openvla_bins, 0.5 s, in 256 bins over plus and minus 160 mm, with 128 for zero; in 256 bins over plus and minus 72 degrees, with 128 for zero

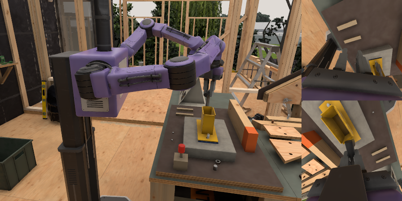R 267 -33 935, -1 94 34, -85 -19 50, 17. L 225 -102 1153, -14 97 19, 76 23 -61, 27. Base. Camera 504, 1 -94 -34

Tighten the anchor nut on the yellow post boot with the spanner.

128 134 130 128 110 122 0 128 128 128 128 128 128 74 128 128 128
